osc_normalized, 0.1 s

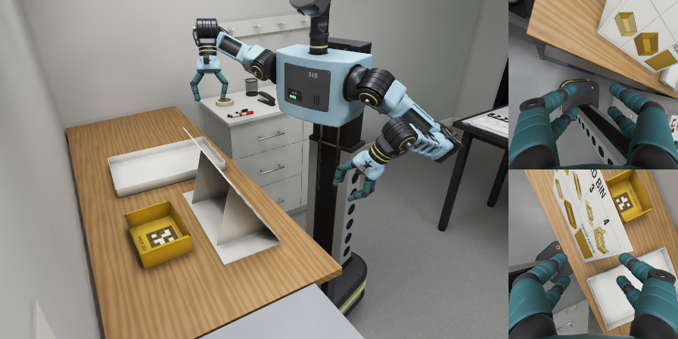R 376 -207 359, 26 24 -93, 74 -67 3, 69, tips 19 -43 131, 19 43 131, -19 43 131, -19 -43 131. L 301 300 169, 21 -49 -85, 1 -87 50, 43, tips 18 30 131, 19 -30 131, -19 -30 131, -19 30 131. Base. Camera 1099 745 753, -60 -62 -50, -70 71 -4

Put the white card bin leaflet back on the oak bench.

done
